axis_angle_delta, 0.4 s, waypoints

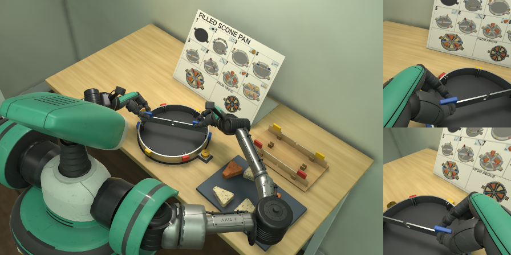R 538 -77 956, -20 64 -74, 96 29 0, 0, tips 17 35 125, 21 53 126, 7 45 63, -10 43 56, -22 41 51. L 483 101 954, 20 -64 -74, -96 -29 0, 0, tips 14 -39 124, 16 -56 125, 7 -45 62, -10 -42 56, -22 -42 51. Base. Camera -310 -525 2002, 58 33 -75, 50 -86 1

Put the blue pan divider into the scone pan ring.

right position: 0.5 -0.1 -0.3; rotation: -0.27 0.81 0.53 4.3; gripper: 0.0; thumb: 0.1 1.5 -0.5; index: -0.2 -1.5 -0.6; middle: 0.0 -0.1 0.0; ring: 0.0 0.0 0.0; little: 0.1 -0.1 0.1
left position: -0.2 -0.4 -0.2; rotation: -0.30 0.83 0.47 4.0; gripper: 0.0; thumb: 0.3 -1.5 -0.6; index: 0.2 1.3 -0.5; middle: 0.0 0.0 0.0; ring: 0.0 0.0 0.0; little: 0.1 0.1 0.1
base: 0.0 0.0 0.0
